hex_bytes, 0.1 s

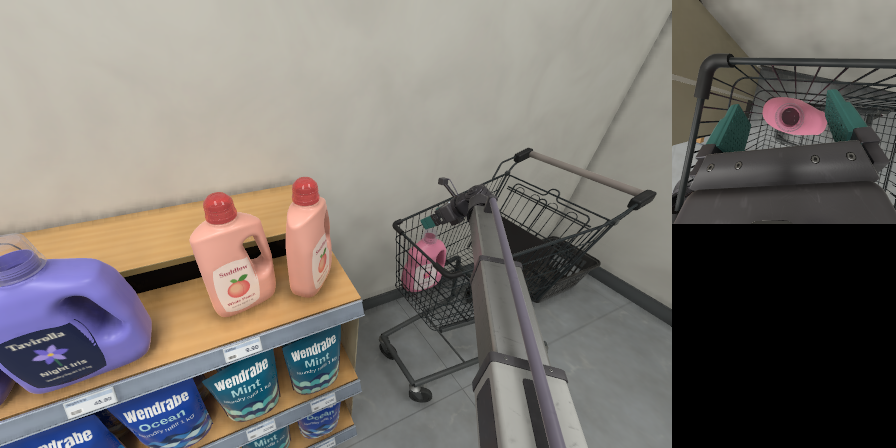R 348 560 842, -48 72 50, 72 0 70, 94. Base. Camera 1388, 0 57 82, 100 0 0

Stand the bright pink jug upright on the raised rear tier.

7DF80082380180F80000D800800800
